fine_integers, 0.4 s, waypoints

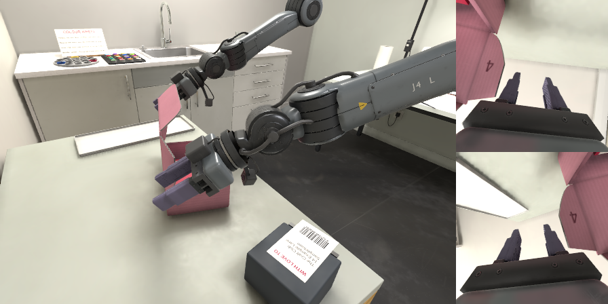R 387 -228 156, 84 6 -55, -2 100 8, 48. L 413 193 155, 82 -16 -55, 14 99 -7, 48. Base. Camera 421 552 441, -28 -81 -51, -95 30 4
38728,-22756,15576,229,21501,1010,4753,41283,19339,15488,1126,21528,-1569,4756,0,0,0

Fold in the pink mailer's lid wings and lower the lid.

42785,-22831,15613,-70,21615,1187,4753,45295,18875,15528,1384,21595,-1800,4757,-9,-2,3
